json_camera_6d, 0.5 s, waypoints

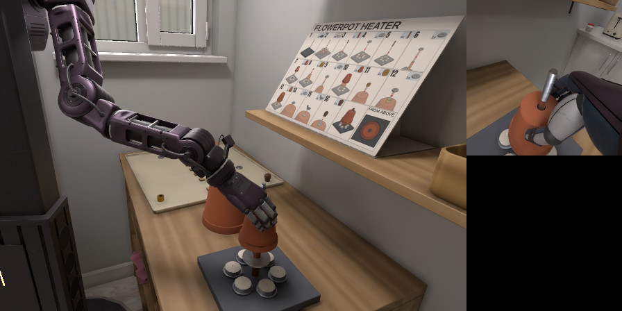R 55 125 629, 27 72 64, 76 25 -60, 54, tips 13 9 104, 17 76 106, 3 76 105, -10 71 102, -23 73 92. Base. Camera 1319, 5 -93 -37
{"arm": {"position": [0.055, 0.125, 0.629], "rotation": [0.585, -0.653, 0.480, 0.765, 0.247, -0.595], "gripper": 0.054, "thumb": [0.013, 0.009, 0.104], "index": [0.017, 0.076, 0.106], "middle": [0.003, 0.076, 0.105], "ring": [-0.010, 0.071, 0.102], "little": [-0.023, 0.073, 0.092]}, "base": [0.000, 0.000, 0.000]}

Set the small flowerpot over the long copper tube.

{"arm": {"position": [0.054, 0.149, 0.638], "rotation": [0.584, -0.653, 0.483, 0.765, 0.244, -0.596], "gripper": 0.040, "thumb": [0.013, 0.031, 0.100], "index": [0.017, 0.070, 0.107], "middle": [0.004, 0.060, 0.102], "ring": [-0.010, 0.070, 0.102], "little": [-0.023, 0.073, 0.092]}, "base": [0.000, 0.000, 0.000]}
